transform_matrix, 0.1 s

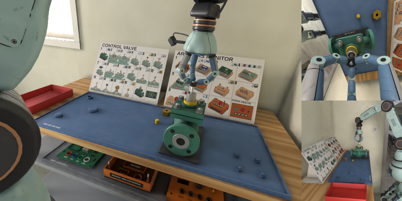R 411 -197 1082, 0 1 -100, 74 -67 -1, 20, tips 0 -19 132, 15 8 133, -16 9 133. Base. Camera -106 -242 1238, 86 30 -41, 36 -93 6
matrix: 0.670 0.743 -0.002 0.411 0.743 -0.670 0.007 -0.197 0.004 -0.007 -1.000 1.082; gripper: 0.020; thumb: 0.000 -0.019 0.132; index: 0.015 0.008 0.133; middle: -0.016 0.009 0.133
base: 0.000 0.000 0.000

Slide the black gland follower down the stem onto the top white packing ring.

matrix: 0.670 0.743 -0.002 0.411 0.743 -0.670 0.007 -0.197 0.004 -0.006 -1.000 1.067; gripper: 0.005; thumb: 0.000 -0.015 0.130; index: 0.009 0.005 0.129; middle: -0.010 0.006 0.129
